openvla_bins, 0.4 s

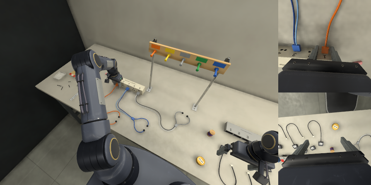R 404 286 517, 0 62 79, -89 -36 29, 110. L -177 -65 984, 4 55 84, -88 -37 29, 40. Base. Camera 769, 0 -61 -79

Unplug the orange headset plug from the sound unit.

128 128 128 128 128 128 255 128 128 128 128 128 128 0 128 128 128
